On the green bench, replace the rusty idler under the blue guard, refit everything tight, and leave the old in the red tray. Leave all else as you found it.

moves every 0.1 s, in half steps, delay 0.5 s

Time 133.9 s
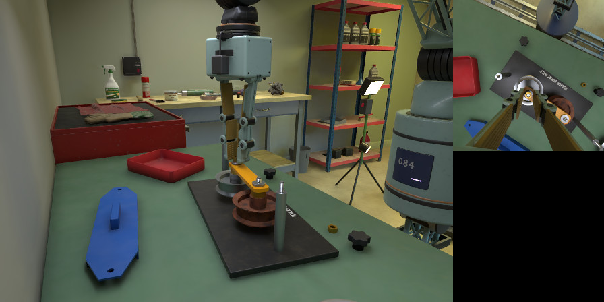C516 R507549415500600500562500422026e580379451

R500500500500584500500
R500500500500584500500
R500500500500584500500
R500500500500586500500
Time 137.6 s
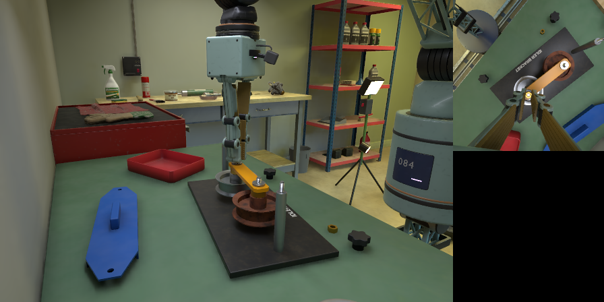C516 R506548415500600500456500410015e580379451

R502500501500416500500
R502500501500414500500
R502500501500416500500
R501500503501416498500
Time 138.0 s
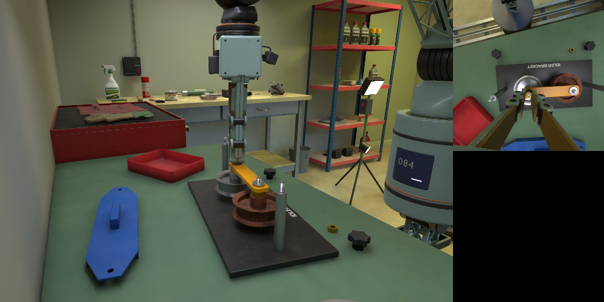C516 R506548415500600500516500401015e580379451

R501500503501414498500
R501500503500416500500
R502500501500416500500
R499500502500414500500
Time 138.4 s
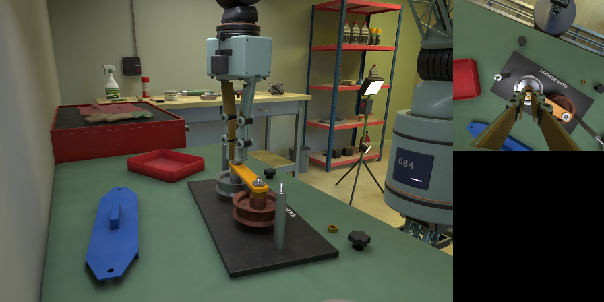C516 R506548415500600500570500429015e580379451

R499500502500416500500
R499500502500416500500
R499500502500414500500
R499500502500414500500
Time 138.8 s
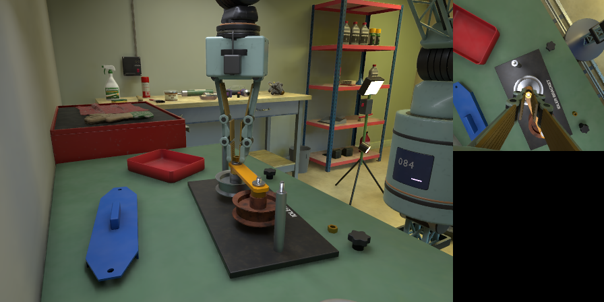C516 R506548415500600500599500483015e580379451

R499500502500416500500
R499500502500416500500
R499500502500416500500
R499500502500416500500
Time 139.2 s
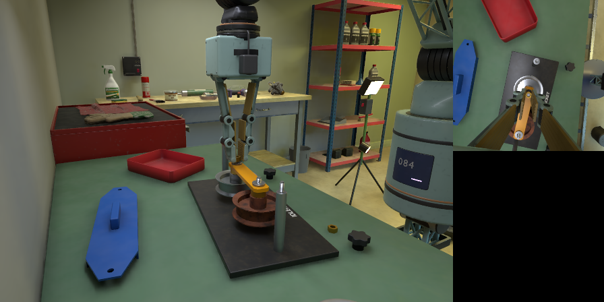C516 R507548415500600500590500543015e580379451

R499500502500416500500
R500500500502414501500
R500500500500434500500
R500500500500466500500
